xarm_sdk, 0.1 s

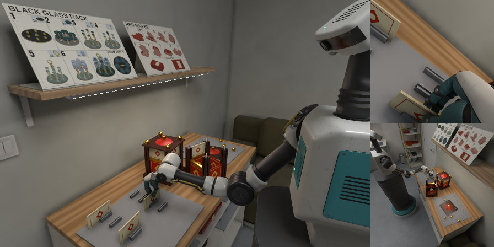R 619 -218 67, 0 0 -100, 98 -19 0, 0, tips 15 38 124, 24 54 126, 6 54 126, -10 40 65, -21 39 59. Base. Camera 178 516 724, 33 -89 -33, -94 -35 0
arm.set_servo_cartesian([619.0, -218.2, 66.9, -180.0, -0.1, 79.2])
arm.set_gripper_position(4)
arm.move_thumb(15.2, 38.3, 124.4)
arm.move_index(24.1, 53.7, 125.6)
arm.move_middle(6.5, 53.8, 125.6)
arm.move_ring(-9.6, 40.1, 65.2)
arm.move_little(-21.1, 39.4, 59.0)
base.move(0.0, 0.0, 0.0)

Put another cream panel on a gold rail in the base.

arm.set_servo_cartesian([619.0, -218.3, 75.0, -180.0, -0.1, 79.2])
arm.set_gripper_position(1)
arm.move_thumb(17.1, 54.6, 118.2)
arm.move_index(22.2, 47.4, 122.2)
arm.move_middle(5.7, 46.6, 121.3)
arm.move_ring(-9.7, 40.1, 62.6)
arm.move_little(-20.1, 39.3, 56.0)
